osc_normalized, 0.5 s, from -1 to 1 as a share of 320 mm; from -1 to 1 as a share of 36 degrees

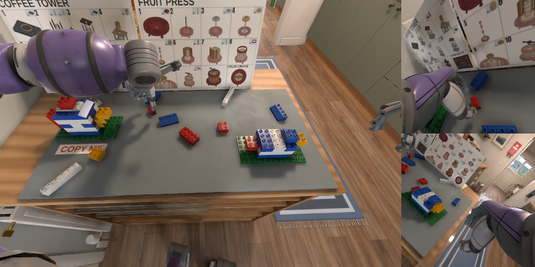R 444 -324 161, 0 0 -100, 88 48 0, 40, tips 15 19 124, 23 74 125, 6 75 125, -10 40 66. L 490 294 56, -1 0 -100, -55 -84 1, 25, tips 15 -19 124, 15 -74 125, 6 -43 74, -10 -40 66. Base. Head 15 55. Camera 159 19 434, 55 15 -82, 26 -96 0

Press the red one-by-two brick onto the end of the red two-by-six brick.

[0.000, 0.000, 0.000, 0.000, 0.000, 0.000, 0.16, 0.000, 0.000, 0.000, 0.000, 0.000, 0.000, 0.000, 0.000, 0.000, 0.000, 0.000, 0.000, 0.000, 0.003, -0.053, 0.017, -0.009, 0.014, 0.52, 0.000, -0.007, 0.000, 0.000, 0.004, 0.000, 0.000, 0.000, 0.000, 0.000, 0.000, 0.000, 0.000, 0.000, 0.000, 0.000, 0.000]
